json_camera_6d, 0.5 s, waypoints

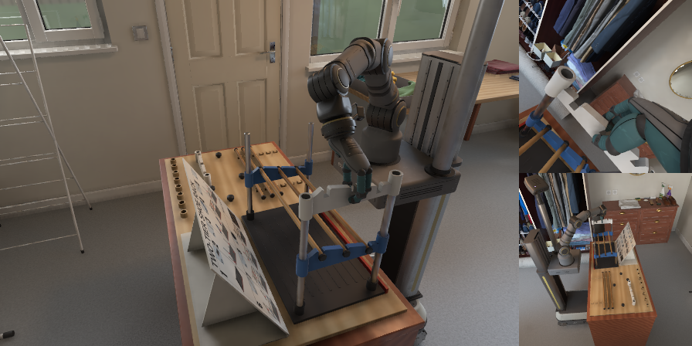R 181 41 651, 0 86 51, 36 48 -80, 11, tips 14 29 104, 19 53 105, 4 53 104. Base. Camera 704, -2 -86 -51
{"arm": {"position": [0.181, 0.041, 0.651], "rotation": [0.934, -0.181, 0.309, 0.358, 0.480, -0.801], "gripper": 0.011, "thumb": [0.014, 0.029, 0.104], "index": [0.019, 0.053, 0.105], "middle": [0.004, 0.053, 0.104]}, "base": [0.000, 0.000, 0.000]}

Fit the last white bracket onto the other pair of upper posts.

{"arm": {"position": [0.175, -0.034, 0.651], "rotation": [0.967, -0.128, 0.220, 0.254, 0.499, -0.828], "gripper": 0.030, "thumb": [0.013, 0.018, 0.104], "index": [0.019, 0.061, 0.105], "middle": [0.005, 0.060, 0.105]}, "base": [0.000, 0.000, 0.000]}
